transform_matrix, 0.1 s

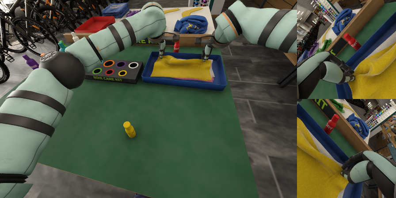R 751 -101 43, -2 1 -100, 100 -1 -2, 0, tips 15 42 101, 20 54 105, 3 51 104. L 765 93 50, 0 0 -100, -100 1 0, 0, tips 14 -33 106, 20 -41 105, 6 -41 107. Base. Camera 274 21 358, 58 20 -79, 21 -97 -9
right matrix: 0.006 1.000 -0.024 0.751 1.000 -0.006 0.008 -0.101 0.008 -0.024 -1.000 0.043; gripper: 0.000; thumb: 0.015 0.042 0.101; index: 0.020 0.054 0.105; middle: 0.003 0.051 0.104
left matrix: -0.008 -1.000 0.002 0.765 -1.000 0.008 0.001 0.093 -0.001 -0.002 -1.000 0.050; gripper: 0.000; thumb: 0.014 -0.033 0.106; index: 0.020 -0.041 0.105; middle: 0.006 -0.041 0.107
base: 0.000 0.000 0.000

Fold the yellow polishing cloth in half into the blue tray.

right matrix: 0.005 1.000 -0.010 0.748 1.000 -0.005 0.003 -0.101 0.003 -0.010 -1.000 0.047; thumb: 0.017 0.061 0.089; index: 0.017 0.036 0.098; middle: 0.003 0.042 0.100
left matrix: -0.007 -1.000 0.001 0.763 -1.000 0.007 0.002 0.094 -0.002 -0.001 -1.000 0.055; thumb: 0.015 -0.056 0.095; index: 0.016 -0.028 0.099; middle: 0.004 -0.031 0.101
